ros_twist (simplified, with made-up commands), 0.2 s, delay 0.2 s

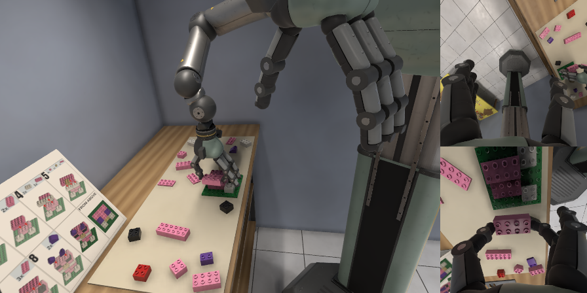R 326 -373 97, 0 -1 -100, -56 83 -1, 59, tips 0 -41 145, 23 80 144, 0 35 147, -23 87 141. L 440 50 453, 0 0 -100, 0 -100 0, 126, tips 0 76 145, 23 -74 147, 0 -74 147, -23 -74 147. Base. Camera 673 204 555, -50 -73 -46, -79 60 -11

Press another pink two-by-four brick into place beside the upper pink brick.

right_twist: {linear: {x: -0.044, y: -0.046, z: -0.063}, angular: {x: -0.01, y: -0.01, z: 0.11}}
right_gripper: {position: 0.044}
right_thumb: {thumb_x: 0.000, thumb_y: 0.000, thumb_z: 0.000}
right_index: {index_x: 0.000, index_y: 0.000, index_z: 0.000}
right_middle: {middle_x: 0.000, middle_y: 0.000, middle_z: 0.000}
right_ring: {ring_x: 0.000, ring_y: 0.000, ring_z: 0.000}
left_twist: {linear: {x: 0.000, y: 0.000, z: 0.000}, angular: {x: 0.00, y: 0.00, z: 0.00}}
left_gripper: {position: 0.126}
left_thumb: {thumb_x: 0.000, thumb_y: 0.000, thumb_z: 0.000}
left_index: {index_x: 0.000, index_y: 0.000, index_z: 0.000}
left_middle: {middle_x: 0.000, middle_y: 0.000, middle_z: 0.000}
left_ring: {ring_x: 0.000, ring_y: 0.000, ring_z: 0.000}
cmd_vel: {linear: {x: 0.000, y: 0.000}, angular: {z: 0.00}}
